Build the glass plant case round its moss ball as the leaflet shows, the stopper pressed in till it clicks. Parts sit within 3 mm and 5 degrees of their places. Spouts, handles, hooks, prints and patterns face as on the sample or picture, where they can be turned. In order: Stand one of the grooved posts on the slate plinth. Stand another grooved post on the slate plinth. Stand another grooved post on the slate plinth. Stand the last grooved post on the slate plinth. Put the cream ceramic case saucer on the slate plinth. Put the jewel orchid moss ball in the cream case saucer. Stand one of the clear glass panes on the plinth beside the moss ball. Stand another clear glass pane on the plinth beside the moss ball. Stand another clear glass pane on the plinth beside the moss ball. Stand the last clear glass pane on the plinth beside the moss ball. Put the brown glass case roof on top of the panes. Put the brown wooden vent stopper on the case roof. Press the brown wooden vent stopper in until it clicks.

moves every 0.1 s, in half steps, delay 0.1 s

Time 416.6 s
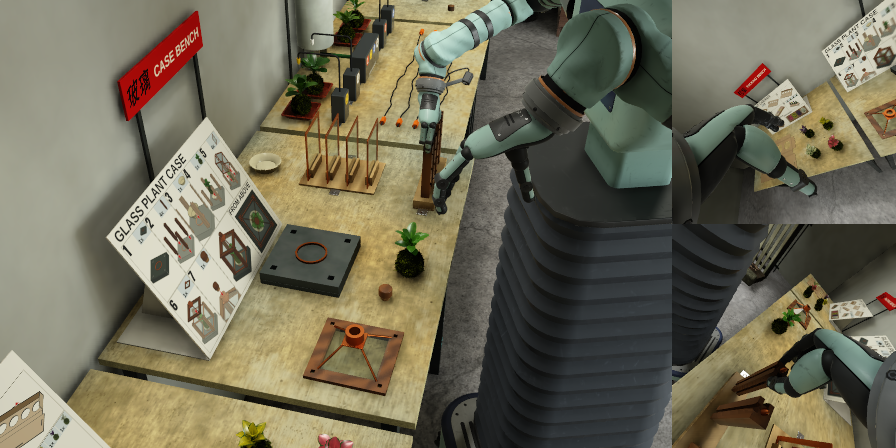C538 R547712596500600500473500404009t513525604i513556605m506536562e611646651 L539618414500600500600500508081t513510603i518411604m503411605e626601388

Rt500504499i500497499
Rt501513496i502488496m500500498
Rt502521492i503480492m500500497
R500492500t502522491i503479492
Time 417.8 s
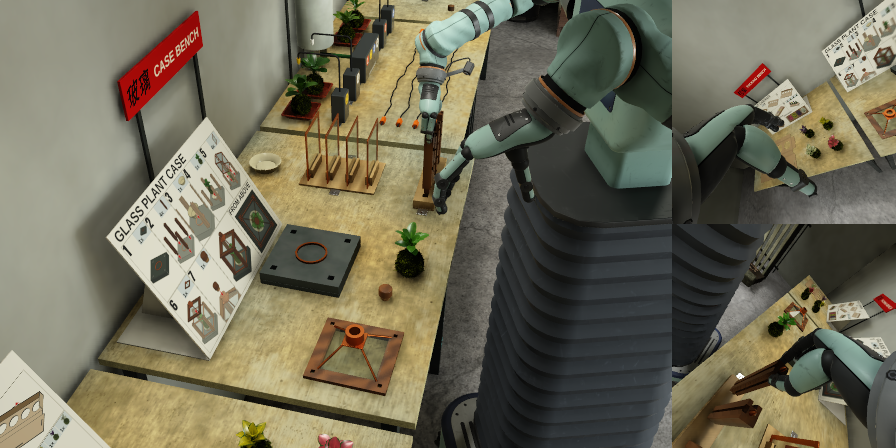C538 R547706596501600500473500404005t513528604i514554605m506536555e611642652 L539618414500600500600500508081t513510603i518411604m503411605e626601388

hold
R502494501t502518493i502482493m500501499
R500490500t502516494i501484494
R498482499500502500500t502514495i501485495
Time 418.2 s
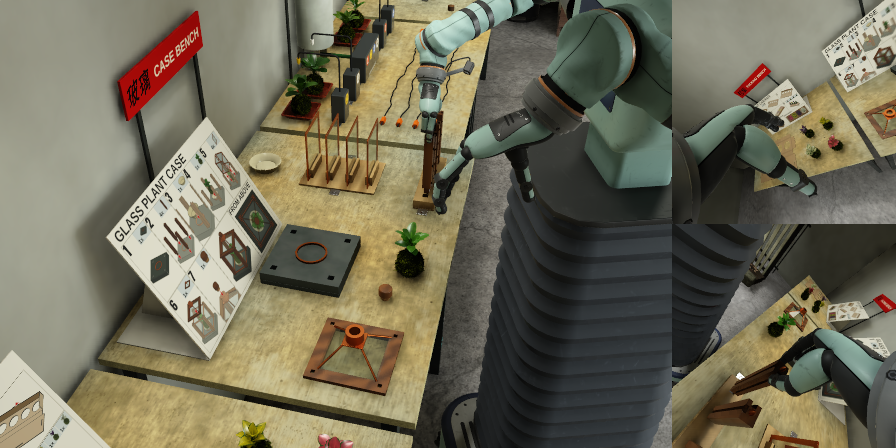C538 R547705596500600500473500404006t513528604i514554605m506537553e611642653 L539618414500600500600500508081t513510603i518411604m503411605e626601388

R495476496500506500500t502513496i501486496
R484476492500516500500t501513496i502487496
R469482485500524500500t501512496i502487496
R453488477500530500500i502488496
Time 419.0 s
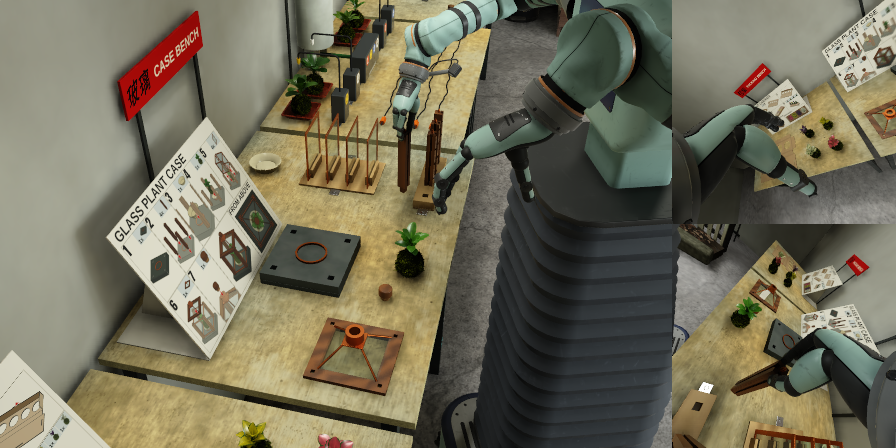C538 R529701588501600500439501421007t513527604i513554605m506537553e600648649 L539618414500600500600500508081t513510603i518411604m503411605e626601388

R436494470499538502500
R438494470500538500500
R440496471502536501500
R440496473501536503500
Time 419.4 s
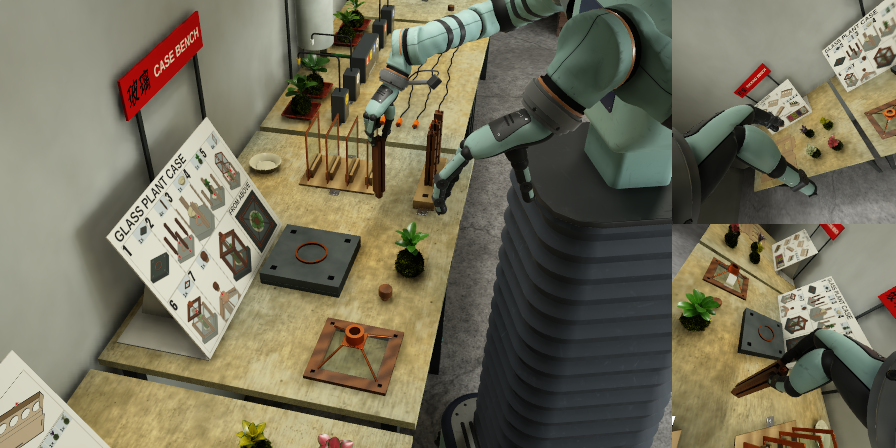C538 R515700581501600500419501441006t513527604i513554605m506537553e589657642 L539618414500600500600500508081t513510603i518411604m503411605e626601388

R440494473499536502500
R442496472500536500500
R442496472500538500500
R441494473502538501500
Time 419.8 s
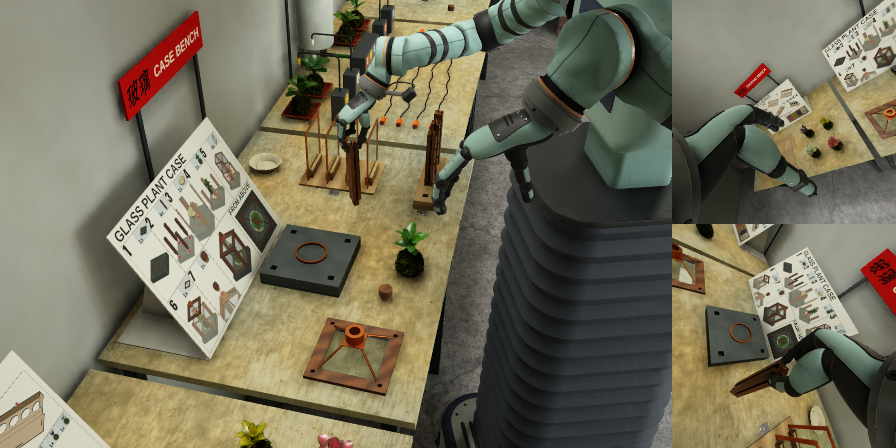C538 R501700575501600499406501467006t513527604i513554605m506537553e578663631 L539618414500600500600500508081t513510603i518411604m503411605e626601388

R441496473502536501500e455526436
R442496472499536502500
R442496472499536502500
R441496473502536501500
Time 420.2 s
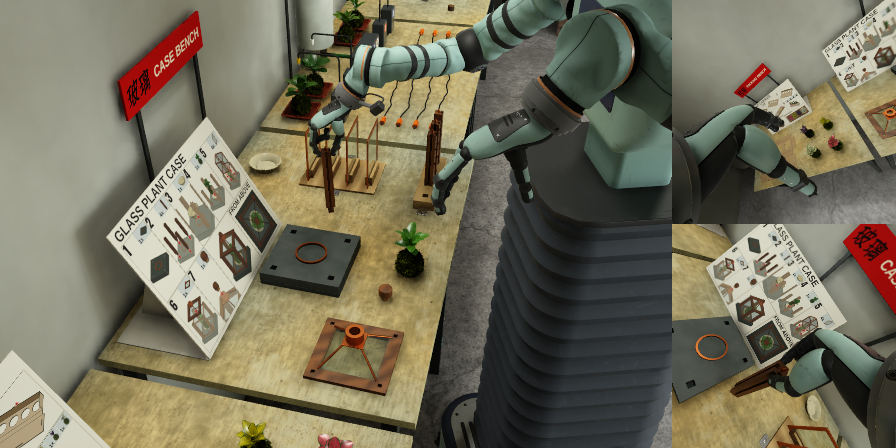C538 R487699569501600499400501494006t513527604i513554605m506537553e567668616 L539618414500600500600500508081t513510603i518411604m503411605e626601388

R443496474502536501500
R445496475500536500500
R451498477500532500500
R465502484502524501500
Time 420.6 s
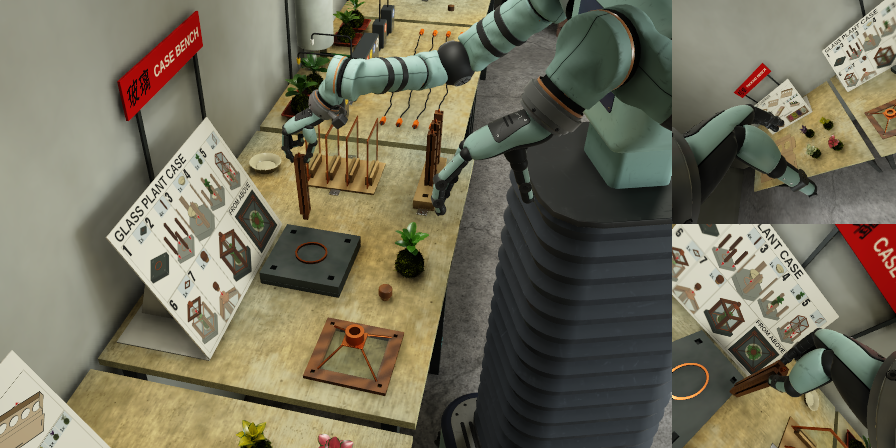C538 R474699563501600499402501521006t513527604i513554605m506537553e557666601 L539618414500600500600500508081t513510603i518411604m503411605e626601388

R477506492502516501500
R490510499
R499512502
R503510503499500502500
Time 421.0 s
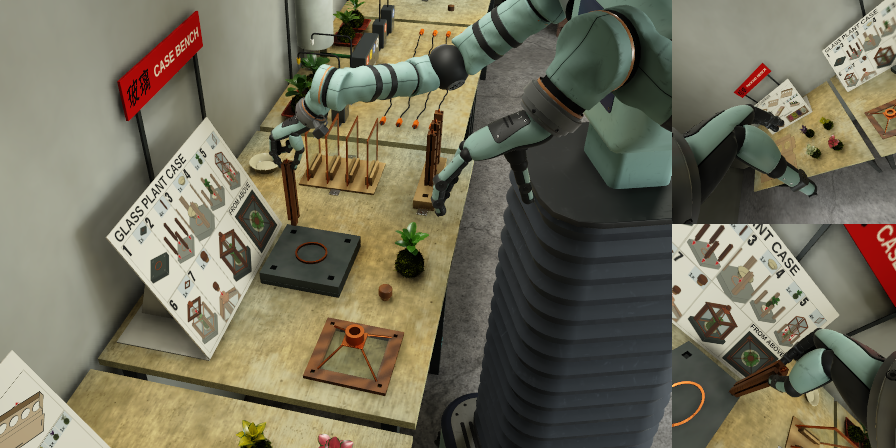C538 R470701561501600500404501528006t513527604i513554605m506537553e554666597 L539618413500600500600500508081t513510603i518411604m503411605e626601388

R503510503
hold
hold
R502498501
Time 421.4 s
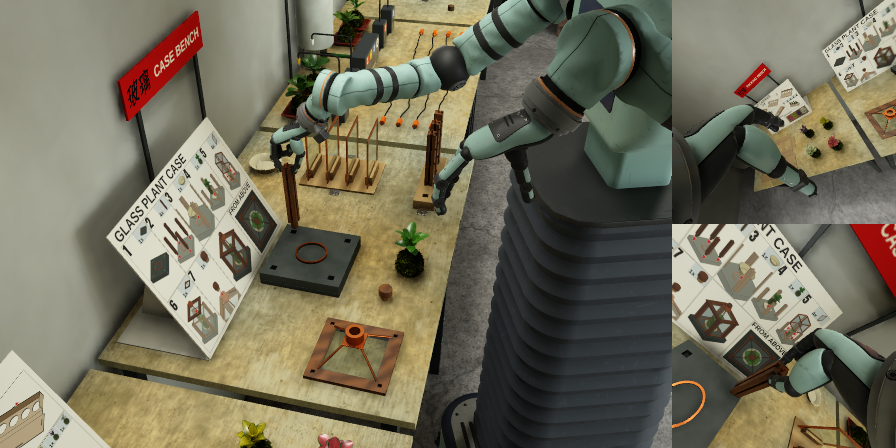C538 R471703561500600499404500528006t513527604i513554605m506537553e555666597 L539618414500600500600500508081t513510603i518411604m503411605e626601388

hold
R503498503
hold
hold
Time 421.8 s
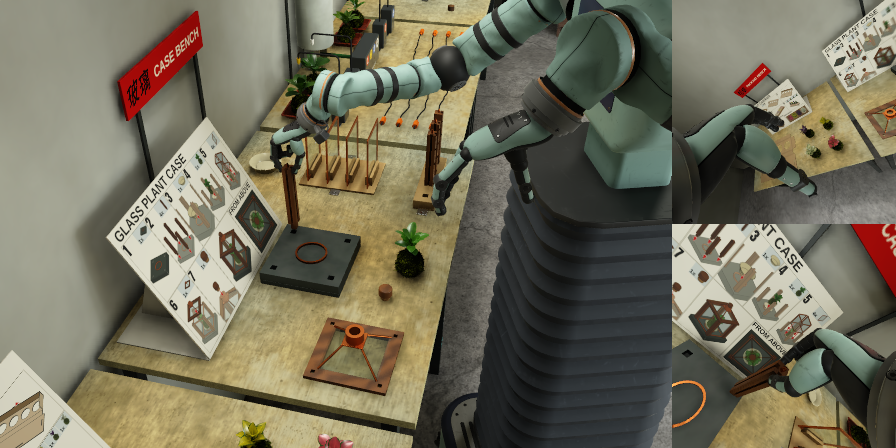C538 R471703561500600499404500528006t513527604i513554605m506537553e555666597 L539618414500600500600500508081t513510603i518411604m503411605e626601388

Rt501510497
hold
hold
hold
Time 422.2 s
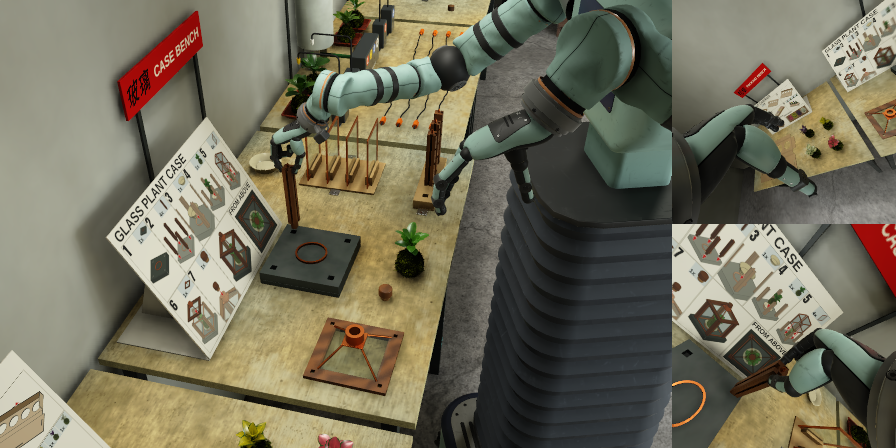C538 R471703561500600499404500528006t513527604i513554605m506537553e555666597 L539618414500600500600500508081t513510603i518411604m503411605e626601388

hold
R503496503
hold
hold
hold
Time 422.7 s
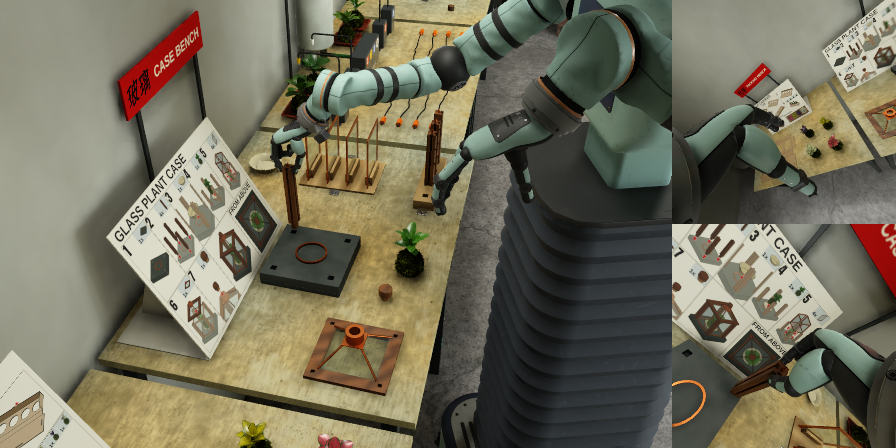C538 R471703561500600499404500528006t513527604i513554605m506537553e555666597 L539618414500600500600500508081t513510603i518411604m503411605e626601388

R503500503
R502502505499500502500
R502504505501500504500
R504506506502500505500
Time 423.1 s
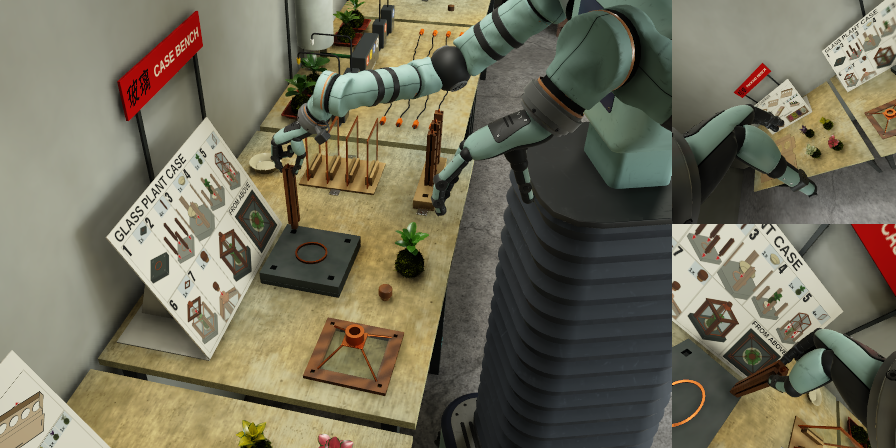C538 R471704562499600500404499528006t513527604i513554605m506537553e556667598 L539618414500600500600500508081t513510603i518411604m503411605e626601388

R504512506
R502516505
R501514503
R502510501
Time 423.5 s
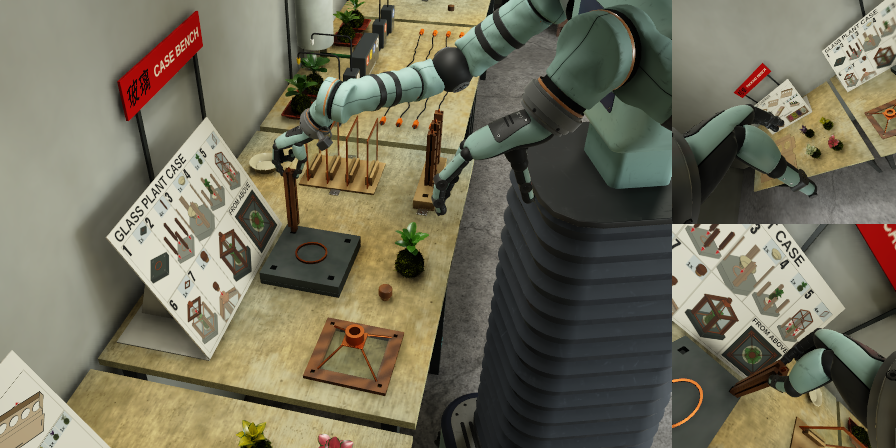C538 R471707562497600501404497528006t513527604i513554605m506537553e556667598 L539618414500600500600500508081t513510603i518411604m503411605e626601388

hold
hold
R501506504
hold
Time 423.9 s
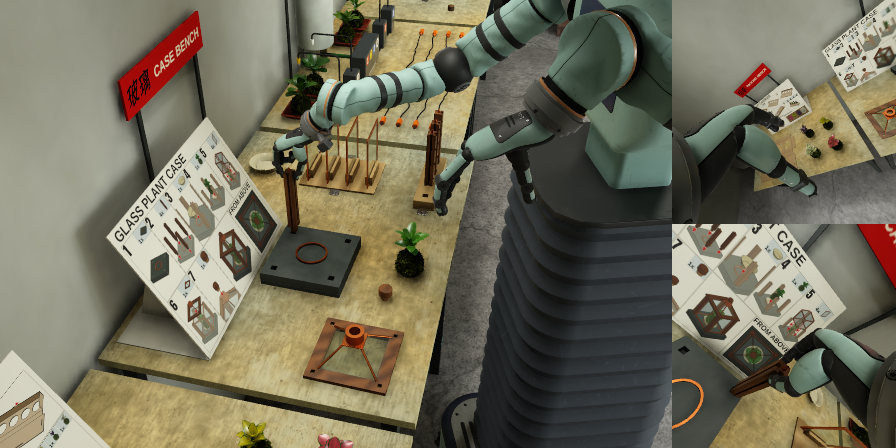C538 R471707562497600501404497528006t513527604i513554605m506537553e556667598 L539618413500600500600500508081t513510603i518411604m503411605e626601388

R502504505500500500500
R503504503
hold
R503500503
R501496503
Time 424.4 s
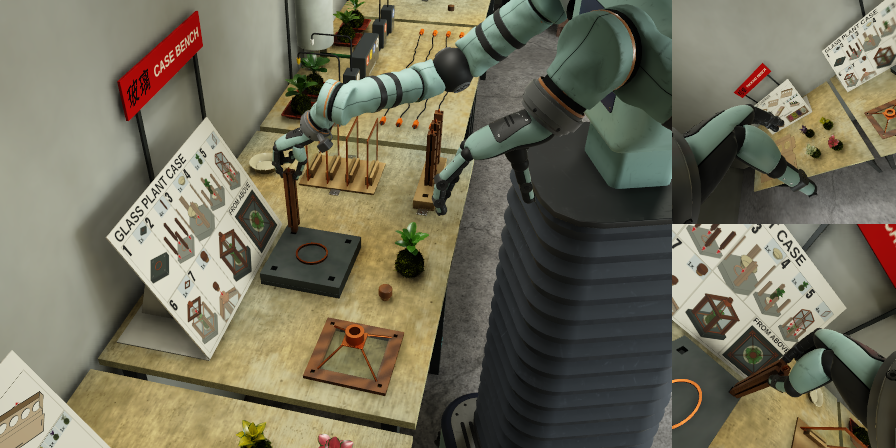C538 R471707562497600501404497528006t513527604i513554605m506537553e557668598 L539618413500600500600500508081t513510603i518411604m503411605e626601388

R501490503
R501482503
R503482503
R503486503
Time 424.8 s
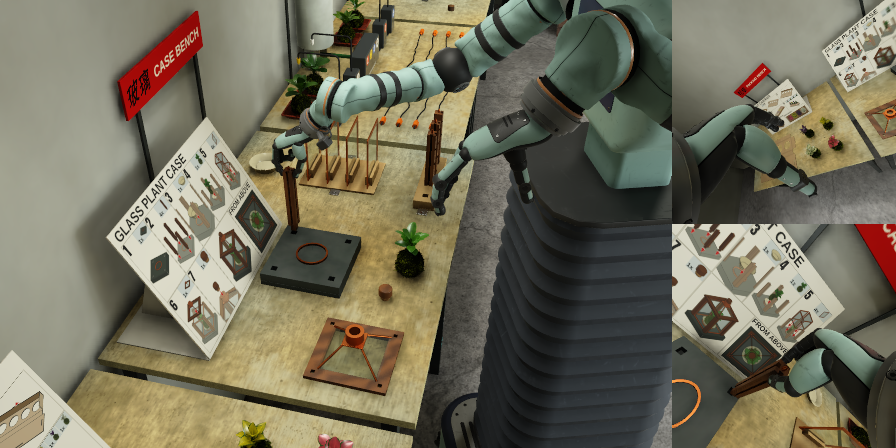C538 R471705562497600501404497528006t513527604i513554605m506537553e557667598 L538618414500600500600500508081t513510603i518411604m503411605e626601388

hold
hold
hold
hold
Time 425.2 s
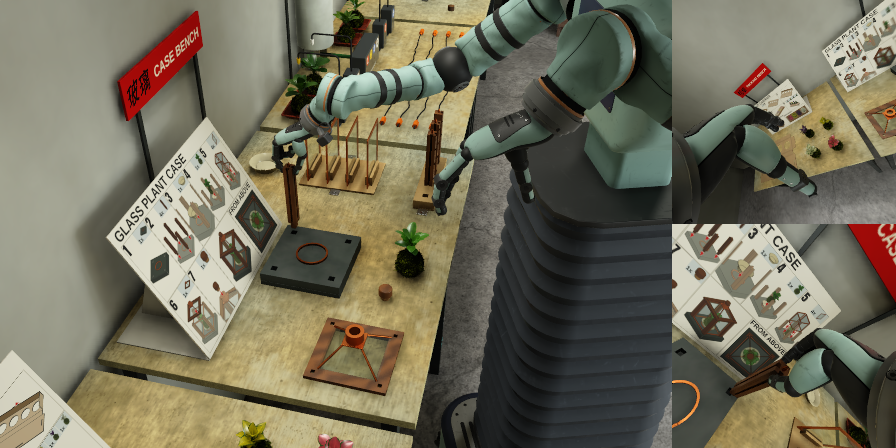C538 R471704562497600501404497528006t513527604i513554605m506537553e556667598 L539618414500600500600500508081t513510603i518411604m503411605e626601388

hold
hold
R504498501
R504500499499500502500
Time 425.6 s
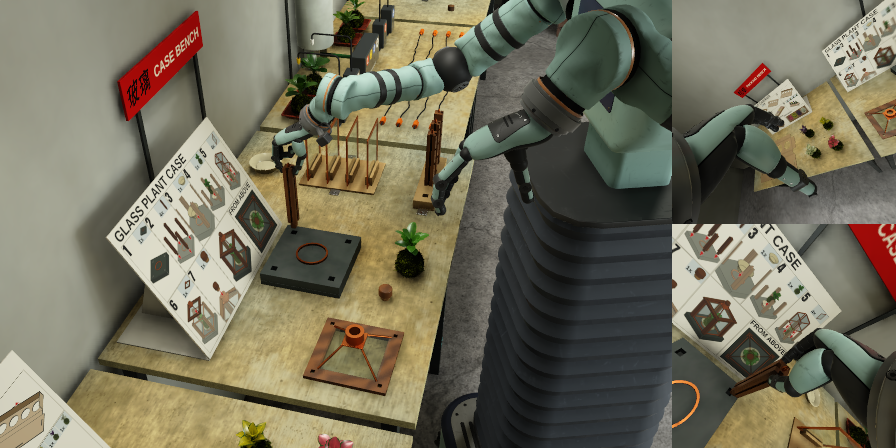C538 R471704562497600501404497528006t513527604i513554605m506537553e556667598 L539618414500600500600500508081t513510603i518411604m503411605e626601388

R503504499
R503508499497500503500
R503512499e501500504
R502514501
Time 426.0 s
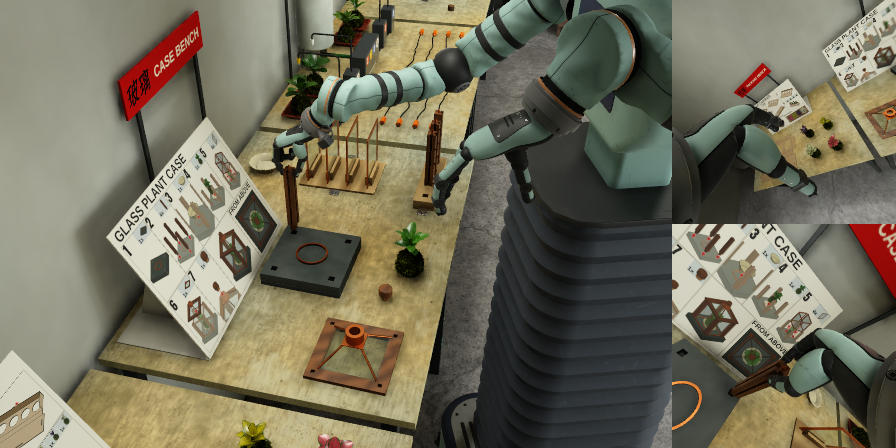C538 R471706562496600499404496528006t513527604i513554605m506537553e557668598 L539618413500600500600500508081t513510603i518411604m503411605e626601388

R501512503
R501508503
hold
hold
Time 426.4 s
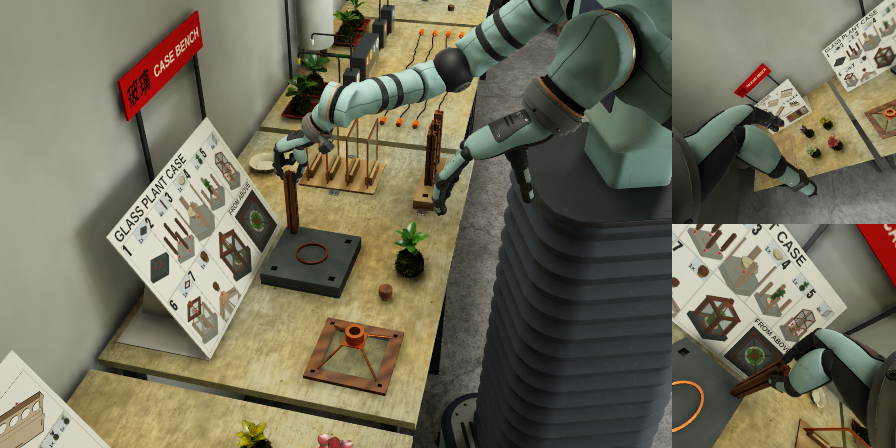C538 R471708561495600499404496528006t513527604i513554605m506537553e557668598 L539618413500600500600500508081t513510603i518411604m503411605e626601388

R501504503
hold
Ri501488496
hold
R503504503t502513496i503485495
R503510503t503522491i504476490
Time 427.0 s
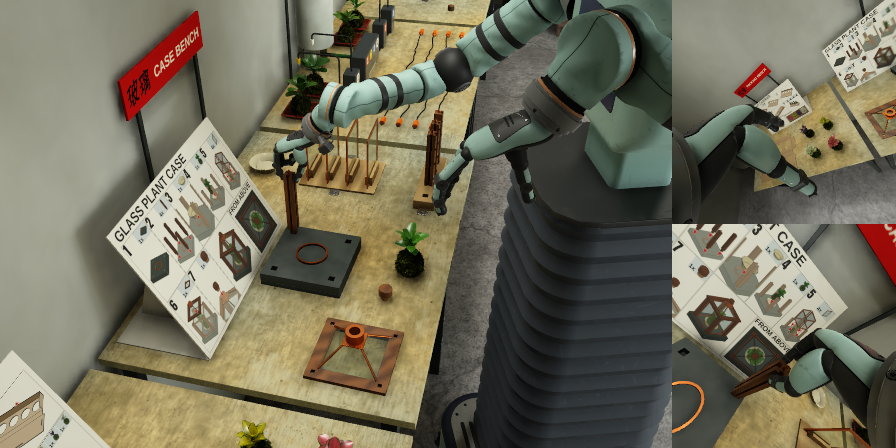C538 R471709561495600499404496528006t513527604i513554605m506537553e557668598 L539618414500600500600500508081t513510603i518411604m503411605e626601388

R503518503t504527488i506472486
R503526503t503528488i504472486
R503534503
R501530504
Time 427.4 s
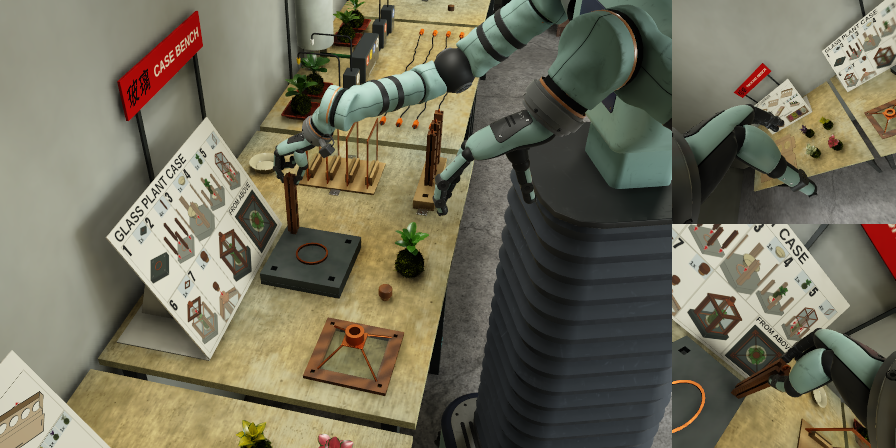C538 R471711561495600499404495528005t513527604i513553604m506537553e557668598 L539618413500600500600500508081t513510603i518411604m503411605e626601388

R501520504t504528487
R501512504
R501508504
hold
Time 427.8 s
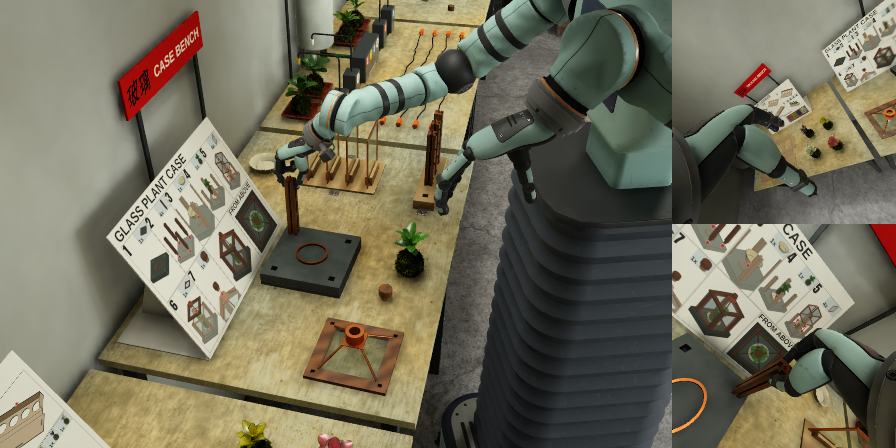C538 R471713561495600499404495528005t513528604i513553604m506537553e558668598 L539618413500600500600500508081t513510603i518411604m503411605e626601388

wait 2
Rt503522491i504479492
Rt501508498i501493498
Rt500499500i499500500
Ri499501500
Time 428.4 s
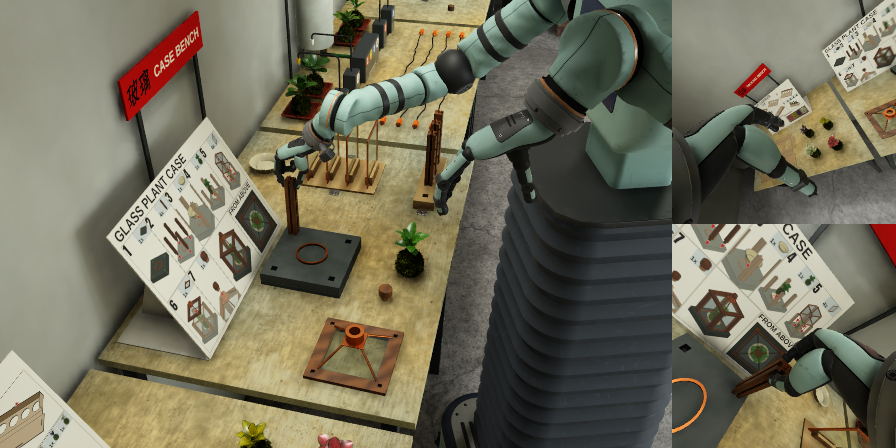C538 R471713562495600499404496528007t513527604i513555605m506537553e558669598 L539618413500600500600500508081t513510603i518411604m503411605e626601388

Rt500498500i500501500
Rt500498500i500502500
Rt500493500i500506500m500500501
R504496501t500491500i500507500m500499505
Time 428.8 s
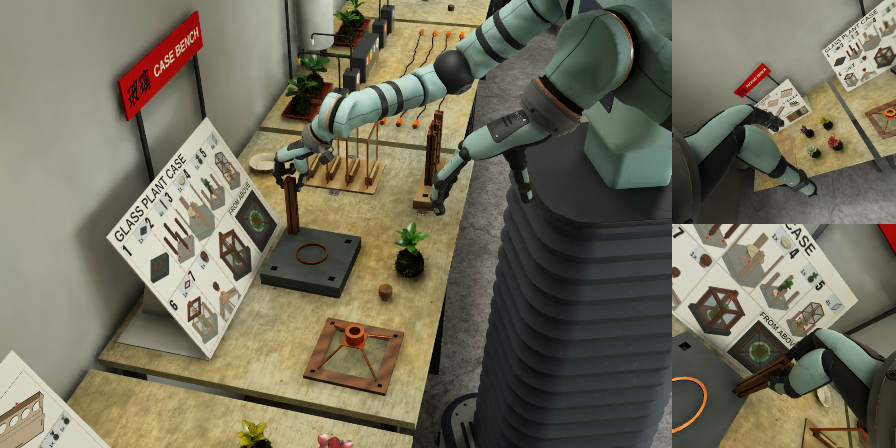C538 R471714562496600499404496528012t513523604i513557605m506537553e558669598 L539618414500600500600500508081t513510603i518411604m503411605e626601388

Ri500505500m500499506
Rt500497500i500502500m500499506
R501496503m500500505
R501492503
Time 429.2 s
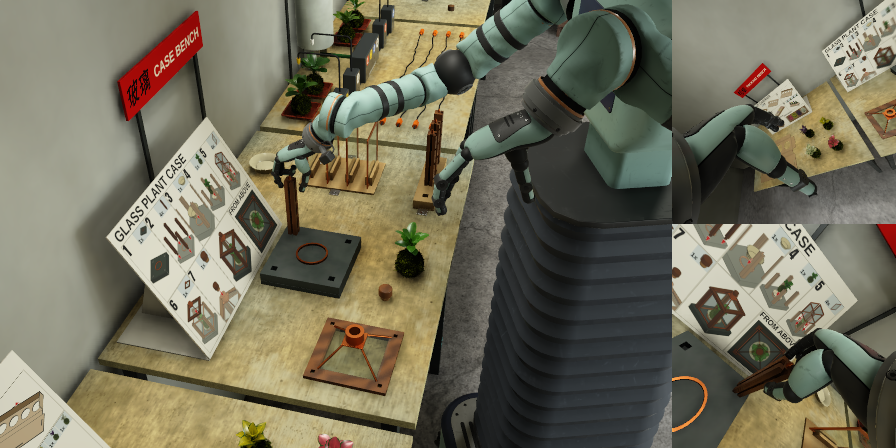C538 R471714562495600499404496528020t513516604i513562605m506536560e558669598 L539618414500600500600500508081t513510603i518411604m503411605e626601388

R501486503
R503472503
R505458504
R513452506500494500500
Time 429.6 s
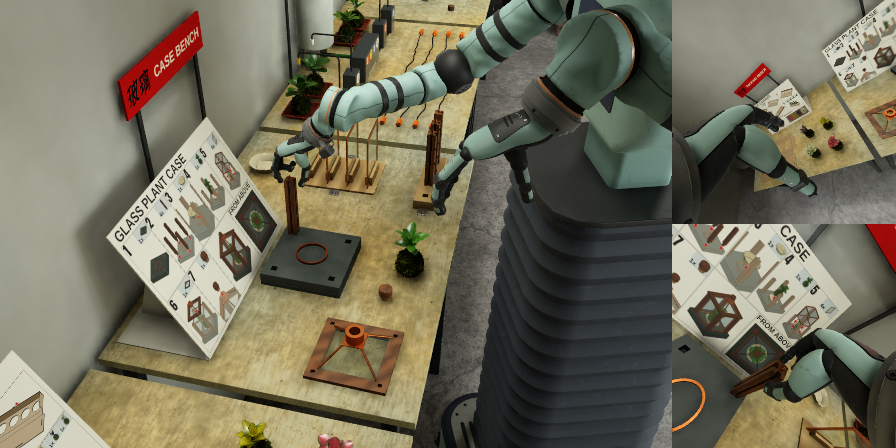C538 R471708562495600499404496528020t513517604i513562605m506536562e558668598 L539618414500600500600500508081t513510603i518411604m503411605e626601388

R523454514500488500500t500499500e507496534
R538468526500478500500
R552482533501470498500
R559488537501466498500
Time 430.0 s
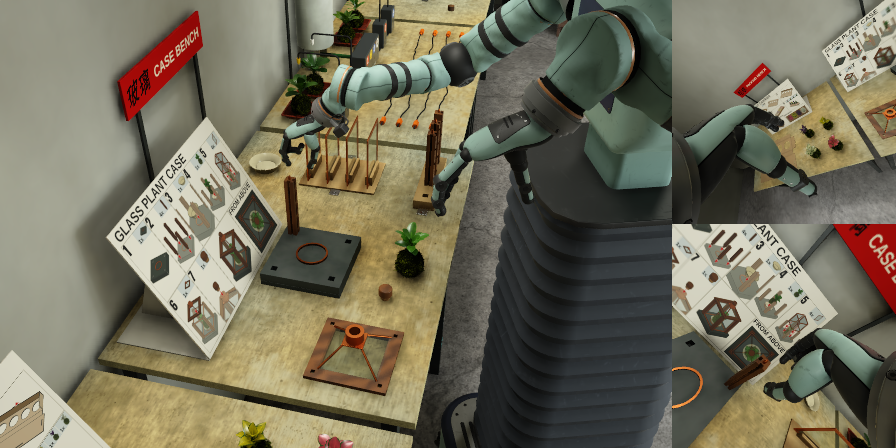C538 R479701566496600499401496512021t513516604i513562605m506536562e563668610 L539618413500600500600500508081t513510603i518411604m503411605e626601388

R562492541501464498500
R564492541499462497500
R565492539499462497500
R565494539501462498500
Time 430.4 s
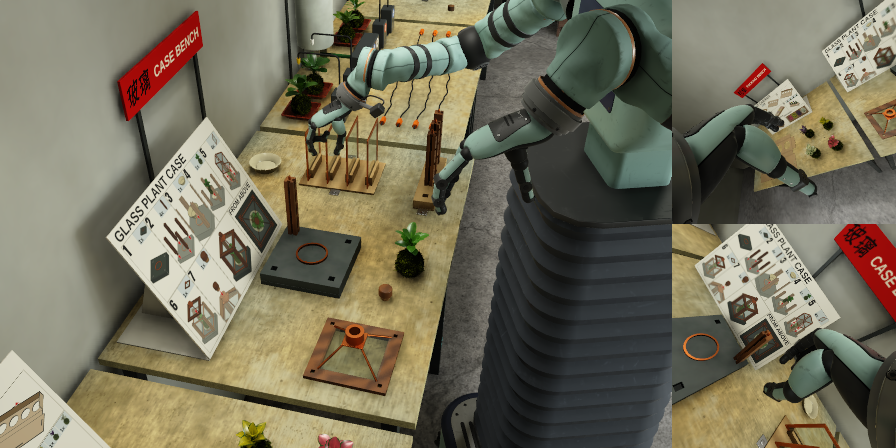C538 R493700575497600498401496484021t513516604i513562605m506536562e574665626 L539618414500600500600500508081t513510603i518411604m503411605e626601388

R565494539501464498500
R564494541499464497500
R564496541499462497500
R566498542500462500500
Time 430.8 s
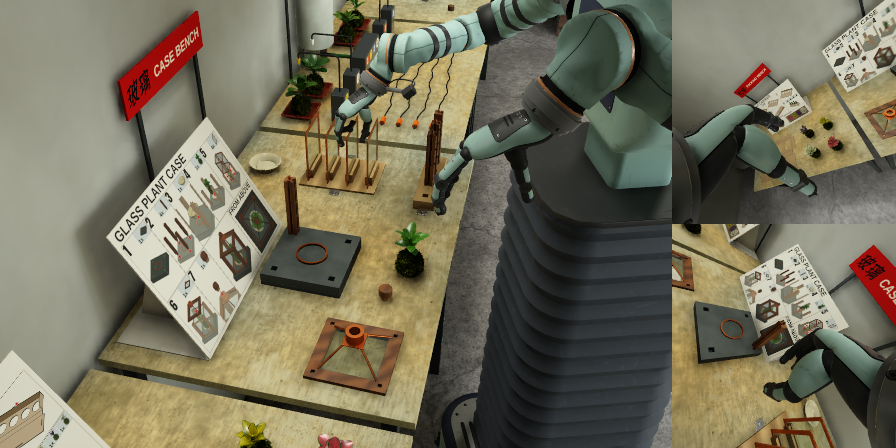C538 R507699583498600498410498457021t513516604i513562605m506536562e586657641 L539618414500600500600500508081t513510603i518411604m503411605e626601388

R565498539500464500500
R565498539501464498500
R564498541501462498500
R562498541501462498500
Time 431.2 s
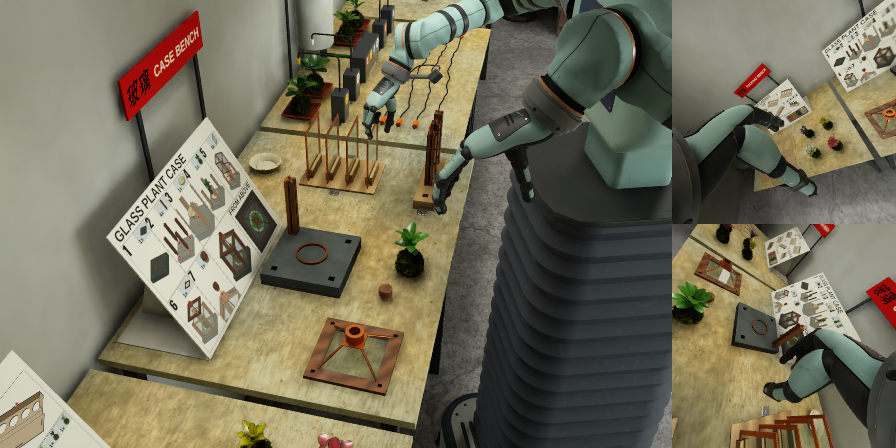C538 R522699591499600499426498433021t513516604i513562605m506536562e597644651 L539618414500600500600500508081t513510603i518411604m503411605e626601388

R562496541501464498500
R563496539501464498500
R563496539501462498500
R562496541501462498500e540462512
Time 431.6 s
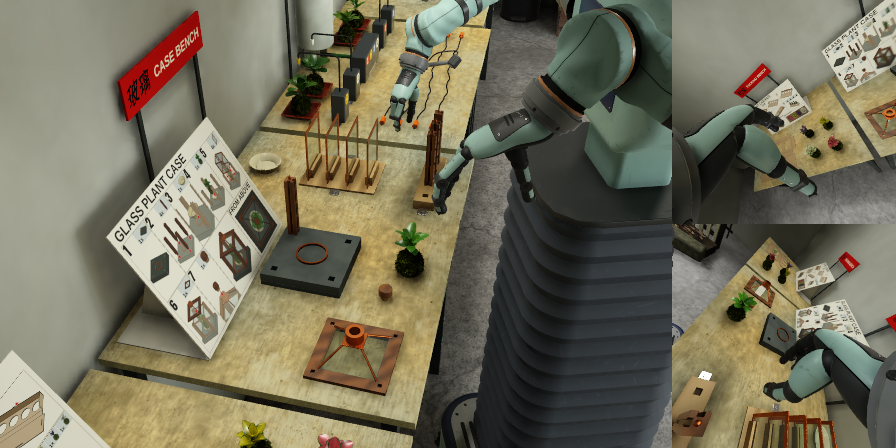C538 R536698600500600499448499415021t513516604i513562605m506536562e605630656 L539618414500600500600500508081t513510603i518411604m503411605e626601388

R562496541500464500500
R556502534500468500500
R545508528501474498500
R530514519501482498500
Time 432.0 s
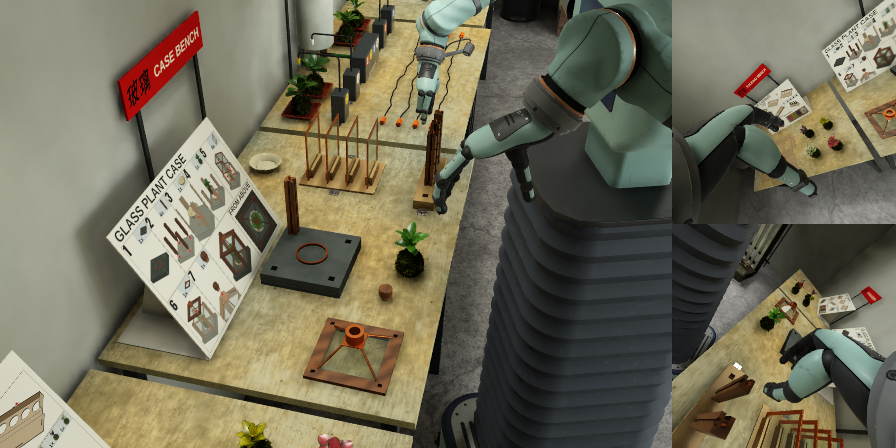C538 R548699607500600499470499405021t513516604i513562605m506536562e613626657 L539618414500600500600500508081t513510603i518411604m503411605e626601388

R516520510500490500500
R505516504
R501508503
hold
